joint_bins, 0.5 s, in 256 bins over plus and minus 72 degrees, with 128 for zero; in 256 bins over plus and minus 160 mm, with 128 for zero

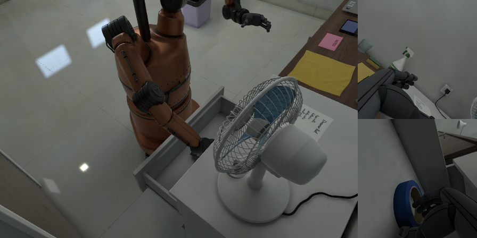R joints 32 92 23 57 31 28 -150, 588 -115 28, 37 15 -92, 17 96 23, 38, tips 13 14 104, 18 65 106, 3 65 105, -10 65 102. L joints 24 24 -4 140 -53 -82 87, 458 185 493, 48 -87 13, -87 -49 -7, 81, tips 13 10 103, 18 -89 104, 3 -89 105, -11 -90 102. Torso joints 10. Camera 867 -706 1094, -44 44 -78, 76 65 -7

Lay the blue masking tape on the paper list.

128 129 128 127 128 128 128 82 128 133 128 128 124 128 128 124 128 128 124 128 128 128 128 128 128 128 128 255 128 128 128 128 128 128 128 128 128 128 128 128 128
